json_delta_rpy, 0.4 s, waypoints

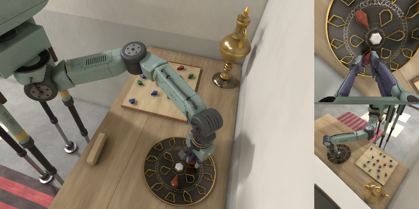R 839 45 49, 0 0 -100, -86 51 0, 21. Base. Camera 862 -341 794, -28 59 -76, 90 43 0

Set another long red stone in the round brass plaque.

{"arm": {"position": {"x": -0.6, "y": 1.3, "z": -6.8}, "grip": 0.00}}
